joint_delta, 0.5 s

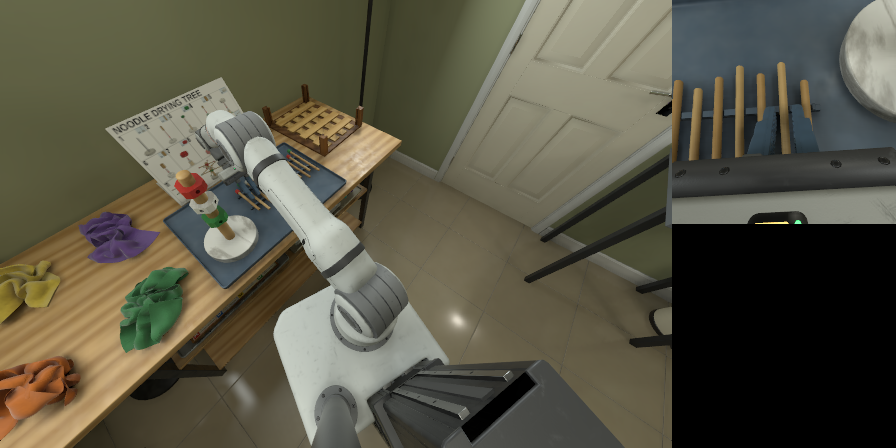R joints -14 62 60 -5 98 -6, 609 122 45, -60 -24 -77, -37 93 0, 16. Torso joints 505. Base. Camera -14 117 673, 48 -26 -84, -47 -88 0

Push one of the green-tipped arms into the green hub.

R502517498502484504500 B500500500
